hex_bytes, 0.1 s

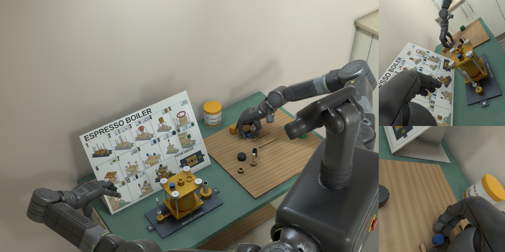R 167 1250 1346, 1 100 0, -96 0 27, 25, tips 15 27 124, 23 67 126, 6 67 125, -10 40 66, -21 39 60. L -317 1072 858, 19 96 21, -61 28 -74, 96, tips 15 12 123, 21 -106 124, 4 -106 125, -13 -107 122, -28 -104 102. Base. Camera 1281, -4 66 75, 100 6 0

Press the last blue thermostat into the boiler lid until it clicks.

800800800800800800BE8800800800800800800800800800800800800800800800800800800800800800000800800800800800800800800800800800800800800800800800800
